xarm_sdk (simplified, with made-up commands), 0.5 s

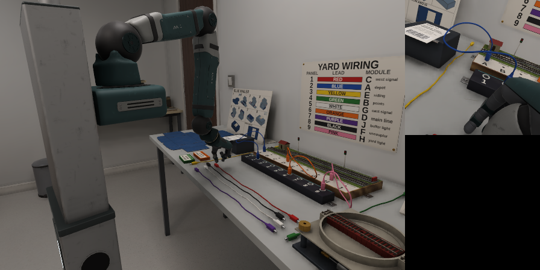R 488 128 43, 10 38 -92, 97 -26 0, 6, tips 15 32 124, 16 62 126, 6 43 74. Base. Camera -174 -684 417, 56 79 -24, 81 -59 -4
arm.set_servo_cartesian([488.2, 127.8, 43.2, -179.9, -23.1, 75.0])
arm.set_gripper_position(52)
arm.move_thumb(15.1, 31.8, 124.1)
arm.move_index(15.7, 62.0, 125.9)
arm.move_middle(6.2, 43.4, 74.3)
base.move(0.0, 0.0, 0.0)

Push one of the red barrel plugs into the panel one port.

arm.set_servo_cartesian([489.7, 152.8, 13.6, -179.9, -23.1, 78.0])
arm.set_gripper_position(53)
arm.move_thumb(15.2, 31.6, 124.1)
arm.move_index(15.6, 61.9, 125.8)
arm.move_middle(6.1, 43.5, 74.5)
